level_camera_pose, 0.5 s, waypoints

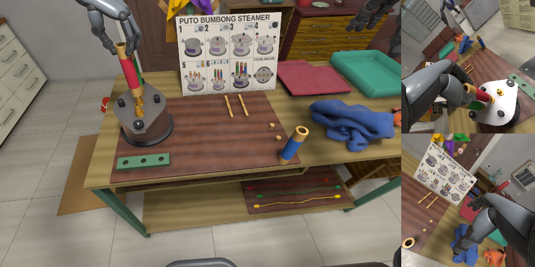R 352 164 391, 0 100 0, -6 0 100, 96, tips 17 -13 122, 29 106 123, 6 107 125, -18 107 121. L -198 223 460, -1 100 1, -100 0 -6, 21, tips 17 -27 123, 25 -62 125, 6 -67 125, -14 -58 121. Camera 1326, 0 77 64, 100 0 0
R588541348500600500494500600096t500500500i500500500m500500500r500500500 L450556365499600501400500494021t500500500i500500500m500500500r500500500

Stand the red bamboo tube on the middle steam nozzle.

L451561364498600504400498494007t502483495i499511496m500507498
